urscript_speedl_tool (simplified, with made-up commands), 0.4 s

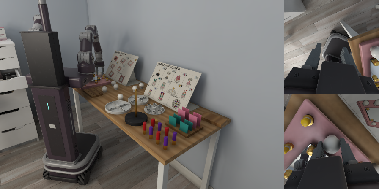R -424 535 1778, -1 100 0, 100 1 1, 43. L -826 487 1710, 1 100 0, 100 -1 9, 52. Base. Camera 600, 0 40 92, 100 -1 0

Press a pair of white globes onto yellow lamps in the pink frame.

right: speedl(in_tool([0.000, -0.001, 0.025, 0.00, 0.00, 0.00]), a=5)
right: rq_move(164)
left: speedl(in_tool([-0.001, 0.000, -0.001, 0.00, 0.00, 0.00]), a=5)
left: rq_move(113)
set_base([0.000, 0.000, 0.000])
